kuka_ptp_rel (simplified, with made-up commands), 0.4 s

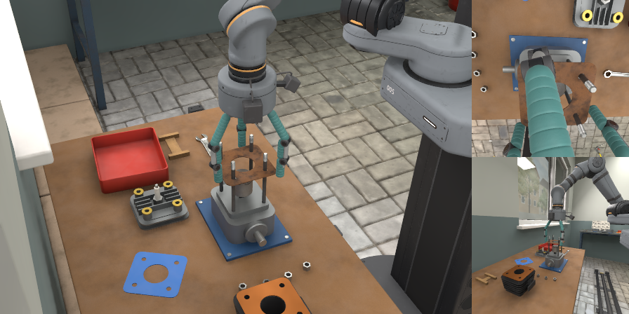R joints 46 -69 30 105 -14 53 -36, 503 25 150, -1 0 -100, 71 -71 0, 117. Torso joints 777. Base. Camera 863 844 852, -30 -74 -61, -92 38 0

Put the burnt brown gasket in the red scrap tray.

PTP_REL {A1 -0.52, A2 0.68, A3 -1.57, A4 -0.62, A5 -0.77, A6 2.62, A7 -0.94}
GRIP(101.7)
